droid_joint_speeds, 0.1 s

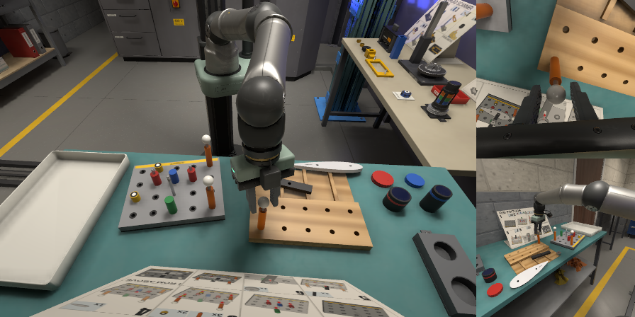R joints -12 72 -62 44 63 76 -30, 782 -85 123, 17 2 -98, -6 100 1, 38. Torso joints 505. Base. Camera 1044 -209 538, -69 19 -70, 27 96 -1

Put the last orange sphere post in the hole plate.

[0.00, 0.00, 0.00, 0.00, 0.00, 0.00, 0.00, 1.00, 0.000, 0.000, 0.000, 0.00]
